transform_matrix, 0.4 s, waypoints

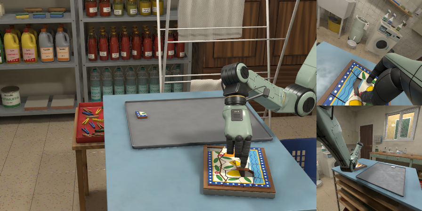R 305 538 74, -7 -3 -100, -29 96 -1, 15, tips 19 31 149, 20 77 150, 8 54 76, -14 52 68. Base. Camera 53 1732 758, 38 -84 -39, -91 -41 1
matrix: -0.954 -0.292 -0.069 0.305 -0.291 0.956 -0.031 0.538 0.075 -0.009 -0.997 0.074; gripper: 0.015; thumb: 0.019 0.031 0.149; index: 0.020 0.077 0.150; middle: 0.008 0.054 0.076; ring: -0.014 0.052 0.068
base: 0.000 0.000 0.000

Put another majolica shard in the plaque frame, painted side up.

matrix: -0.921 -0.382 -0.078 0.291 -0.381 0.924 -0.035 0.542 0.086 -0.003 -0.996 0.067; gripper: 0.000; thumb: 0.021 0.052 0.144; index: 0.023 0.058 0.144; middle: 0.008 0.053 0.076; ring: -0.014 0.051 0.068
